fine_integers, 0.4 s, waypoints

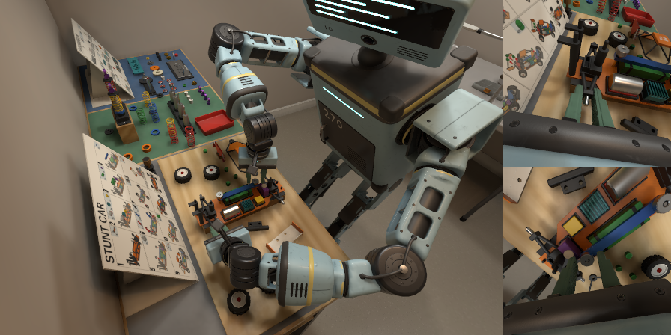R 417 -22 105, 0 -1 -100, 89 -45 1, 32. L 590 62 60, 0 -85 -53, -100 1 0, 16. Base. Camera 709 437 742, -35 -59 -73, -88 47 4
41712,-2239,10473,26674,16439,-21,3248,59000,6156,5995,16007,-16106,8904,1567,0,0,0

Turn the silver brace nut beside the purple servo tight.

41671,-2234,10152,16791,26479,-109,3248,58984,6136,6014,16022,-16093,8916,15,8,0,0
